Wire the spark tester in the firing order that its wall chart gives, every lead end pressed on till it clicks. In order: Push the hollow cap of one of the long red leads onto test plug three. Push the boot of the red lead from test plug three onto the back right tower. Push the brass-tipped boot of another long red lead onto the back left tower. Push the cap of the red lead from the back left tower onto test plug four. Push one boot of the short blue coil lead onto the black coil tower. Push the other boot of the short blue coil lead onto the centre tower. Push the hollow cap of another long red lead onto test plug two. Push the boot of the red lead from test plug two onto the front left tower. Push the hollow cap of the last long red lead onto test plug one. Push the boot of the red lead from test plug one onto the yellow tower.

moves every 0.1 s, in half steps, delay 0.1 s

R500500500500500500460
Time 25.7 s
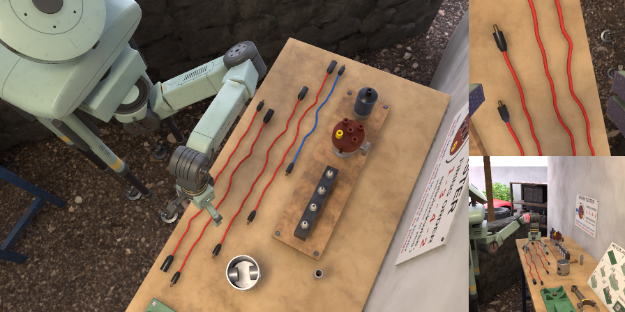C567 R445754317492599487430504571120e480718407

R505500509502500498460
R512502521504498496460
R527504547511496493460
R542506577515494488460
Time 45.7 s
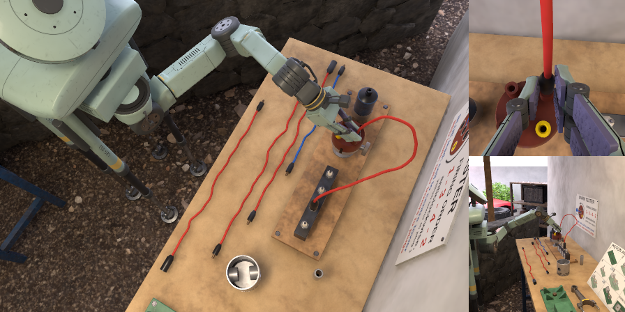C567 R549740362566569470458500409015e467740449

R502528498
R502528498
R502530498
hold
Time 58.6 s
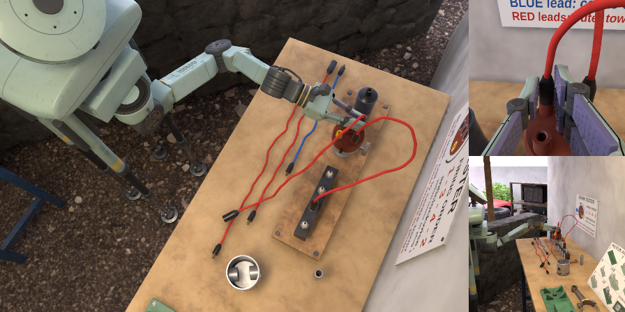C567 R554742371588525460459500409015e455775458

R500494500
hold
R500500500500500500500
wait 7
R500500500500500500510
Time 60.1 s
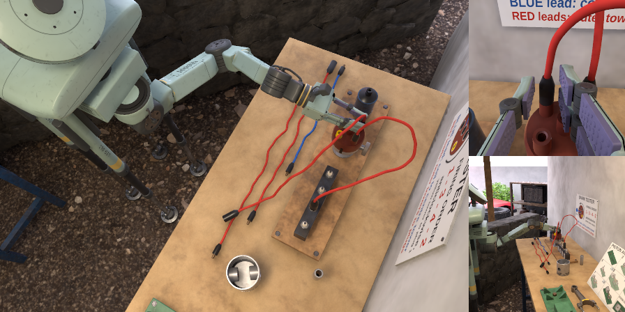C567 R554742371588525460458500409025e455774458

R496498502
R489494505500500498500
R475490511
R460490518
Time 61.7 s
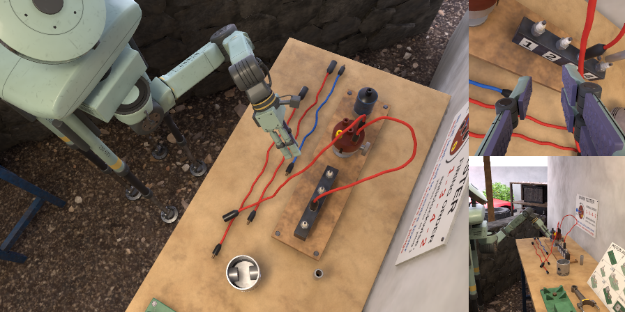C567 R504744352532580450489450414031e466752451

R406528423498494572500
R400540421508494571500
R396550416519494570500
R394556418527492567500e548492409
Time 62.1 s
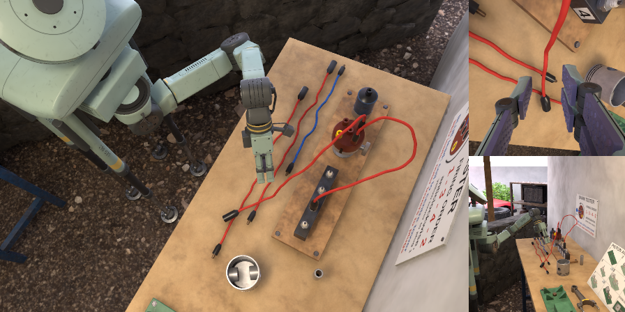C567 R484752336493589454518456412031e475748438

R400560423529492563500
R411564430528494559500
R435564449521496547500
R461558466514498534500
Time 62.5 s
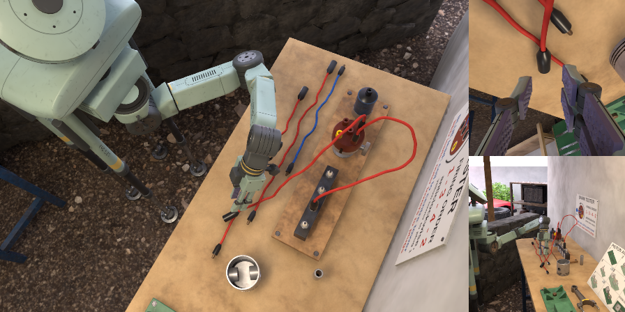C567 R467763323461587469533482407031e481750424

R480546482508500521500
R495534493503502510500
R500518500500502504500
R502508500
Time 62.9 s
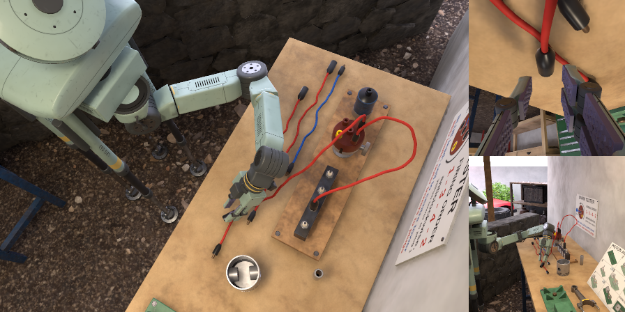C567 R463772320449582474535492407031e483756418

hold
hold
hold
R502508502502498496500
R504516502503496494500
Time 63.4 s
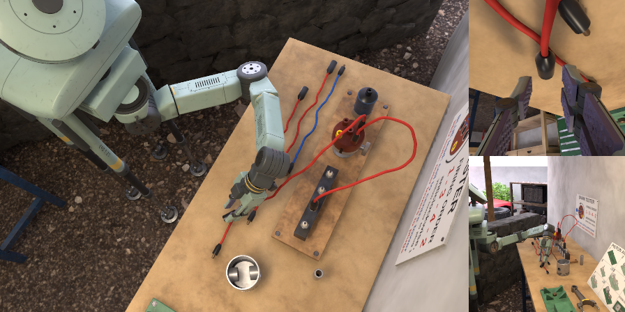C567 R464773320450583474535492407031e483756419

R506526503503496492500
R506530501503498492500
R506526501
R502514500
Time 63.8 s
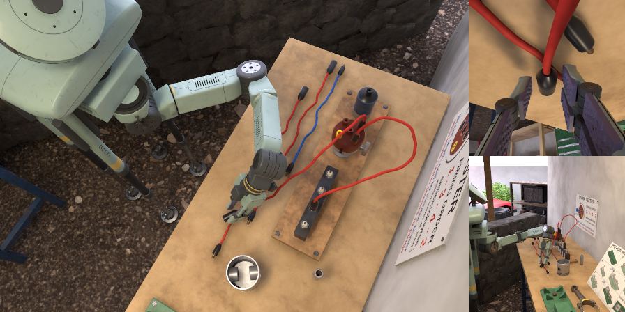C567 R465778320454585475536492407031e482757420

hold
R500502500
R500500500500500500479
hold
hold
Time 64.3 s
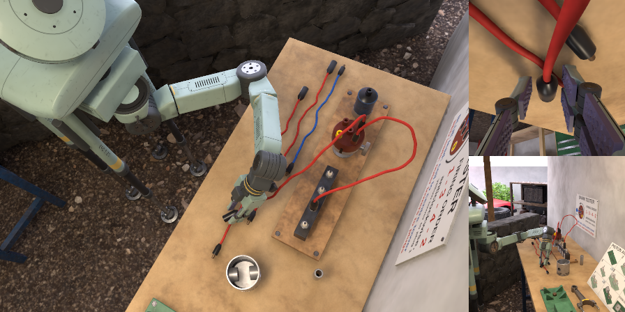C567 R465779320455585475536492407029e482757420

hold
hold
hold
hold
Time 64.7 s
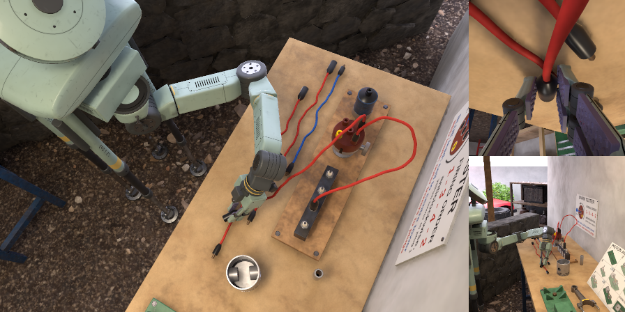C567 R465779320455585475536492407021e482757420

hold
hold
hold
R502492500498500498500
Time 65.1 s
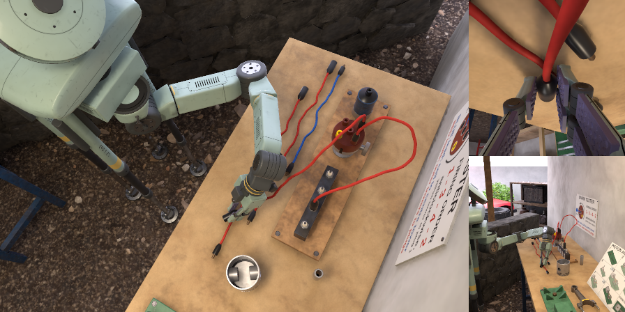C567 R465779320455585475536492407020e482757420

R502480500496500496500
R508464499493504489500
R516450498490508481500e502474500
R531438495483514468500e504466502
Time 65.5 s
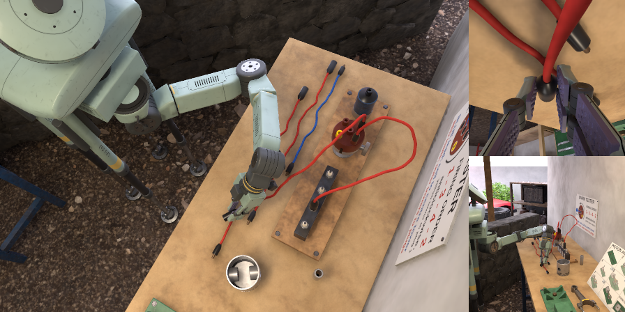C567 R466774320459587472534487407020e482754420

R543432493478518457500e500462504
R553434492475522449500
R559440490476526445500
R561450492484528442500
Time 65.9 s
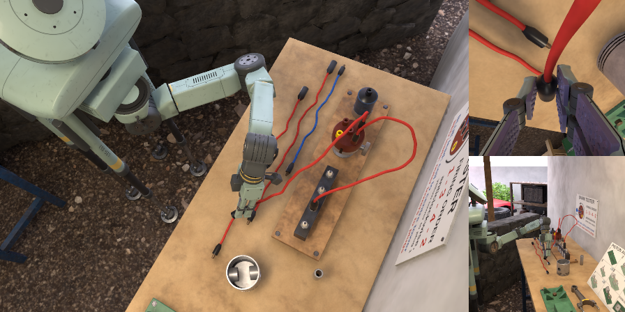C567 R474762319479591464517468407020e482748421

R561454492490530439500
R555464492500528440500
R553470494507528438500
R553474494511528437500
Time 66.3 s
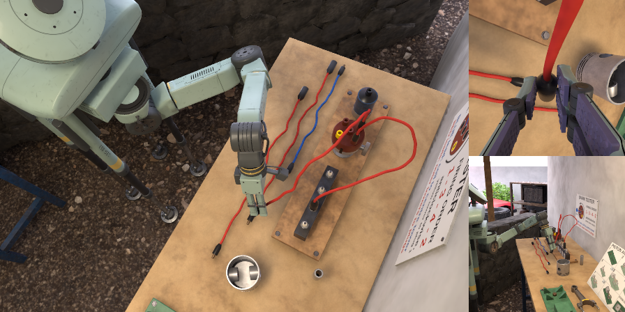C567 R486753317509591459482461410020e481740422

R555474494511528437500
R555476492510526441500
R554480488510524445500
R554488482507518454500
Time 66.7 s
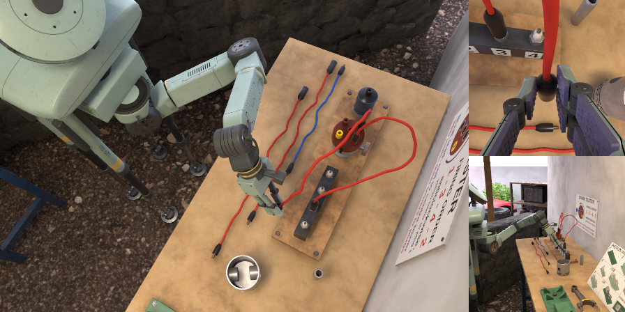C567 R497747316539583461452482414020e480732422

R555496476505514468500
R551504473502508482500
R543510472
R531510477
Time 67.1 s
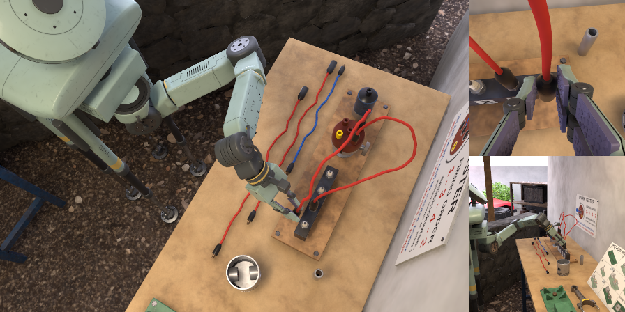C567 R508746311554574460441500419020e480730421

R522508484500500500500
hold
hold
hold
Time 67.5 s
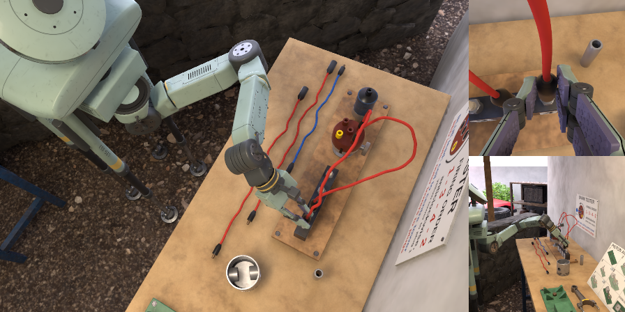C567 R513748308555573460441500420020e481731418

R500502498498500498500
R500504498496500496500
R500508498497500494500
R500512500497500494500
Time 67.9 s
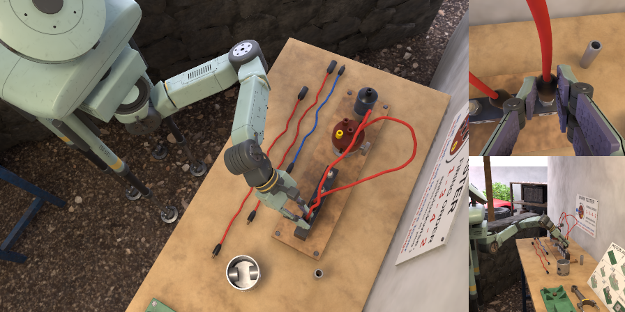C567 R513748307556572459441500420020e481732419

R500516500
R500518500
R502522500
R502526500
